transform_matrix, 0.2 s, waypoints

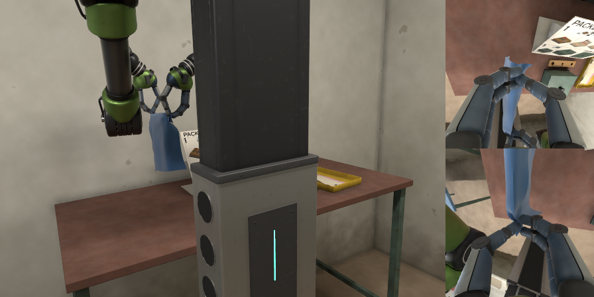R 361 -6 379, 0 35 -94, 4 -94 -35, 0, tips 0 -7 143, 12 8 145, -12 7 144. L 555 -5 379, 1 -17 -99, 1 -99 17, 0, tips 0 2 141, 12 -4 144, -12 -3 144. Base. Camera -666 384 474, 85 -48 -20, -50 -87 -4
right matrix: 0.999 0.042 -0.005 0.361 0.041 -0.937 0.348 -0.006 0.010 -0.348 -0.937 0.379; gripper: 0.000; thumb: 0.000 -0.007 0.143; index: 0.012 0.008 0.145; middle: -0.012 0.007 0.144
left matrix: 1.000 0.013 0.007 0.555 0.014 -0.986 -0.168 -0.005 0.004 0.168 -0.986 0.379; gripper: 0.000; thumb: 0.000 0.002 0.141; index: 0.012 -0.004 0.144; middle: -0.012 -0.003 0.144
base: 0.000 0.000 0.000

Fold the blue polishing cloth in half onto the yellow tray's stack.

right matrix: 0.999 0.039 -0.010 0.366 0.041 -0.937 0.347 -0.005 0.004 -0.347 -0.938 0.377; gripper: 0.001; thumb: 0.000 0.005 0.137; index: 0.012 -0.002 0.140; middle: -0.012 -0.003 0.140
left matrix: 1.000 0.015 0.000 0.561 0.015 -0.985 -0.169 -0.004 -0.002 0.169 -0.986 0.377; thumb: 0.000 -0.007 0.136; index: 0.012 0.004 0.140; middle: -0.012 0.003 0.140
base: -0.039 -0.011 0.004
